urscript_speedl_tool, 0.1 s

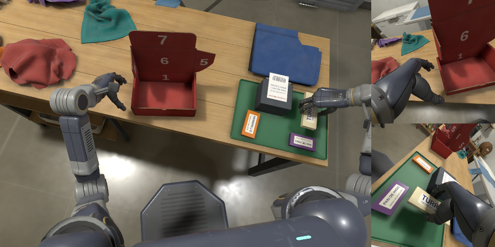R 509 755 314, 0 100 0, -96 0 29, 47, tips 15 15 124, 24 76 125, 6 76 125, -9 40 59, -21 40 54. L -187 705 345, 37 93 1, 14 -4 -99, 88, tips 15 5 124, 24 -98 126, 6 -98 125, -10 -41 66, -22 -39 60. Base. Camera 1610, 4 95 32, 100 -5 0

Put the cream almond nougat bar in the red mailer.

speedl(in_tool([-0.003, 0.002, -0.006, 0.00, 0.00, 0.00]), a=5) # right
rq_move(170) # right
set_thumb([0.000, 0.000, 0.000]) # right
set_index([0.000, 0.000, 0.000]) # right
set_middle([0.000, 0.000, 0.000]) # right
set_ring([0.000, 0.000, 0.000]) # right
set_little([-0.003, 0.009, -0.010]) # right
speedl(in_tool([0.000, 0.000, 0.000, 0.00, 0.00, 0.00]), a=5) # left
rq_move(23) # left
set_thumb([0.000, 0.000, 0.000]) # left
set_index([0.000, 0.000, 0.000]) # left
set_middle([0.000, 0.000, 0.000]) # left
set_ring([0.000, 0.000, 0.000]) # left
set_little([0.000, 0.000, 0.000]) # left
set_base([0.000, 0.000, 0.00])
